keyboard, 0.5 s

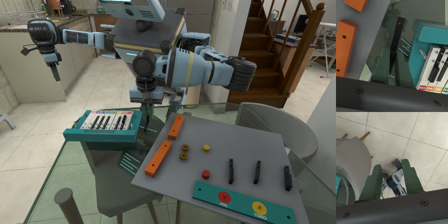R -547 343 815, 0 100 1, -61 0 79, 32. L -66 381 541, 1 100 0, -99 1 12, 10. Base. Camera 479, 1 55 83, 100 -2 0

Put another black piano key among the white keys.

L> a100 f5 w45 q5 x3
